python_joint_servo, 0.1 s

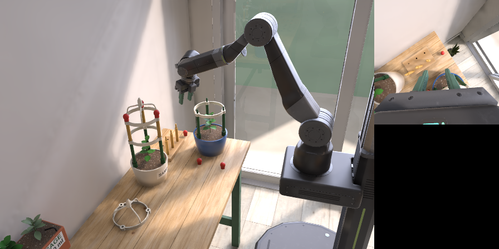R joints 5 39 73 -9 54 30, 659 -149 260, 24 -15 -96, -51 -86 1, 42. Torso joints 460. Base. Camera 110 1185 988, 33 -79 -52, -94 -34 -7
arm.servo_j([0.093, 0.684, 1.269, -0.161, 0.936, 0.519])
arm.gripper.move(0.042)
torso.move(0.460)
base.move(0.000, 0.000, 0.000)

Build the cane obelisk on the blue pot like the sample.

arm.servo_j([0.072, 0.784, 1.188, -0.164, 0.910, 0.539])
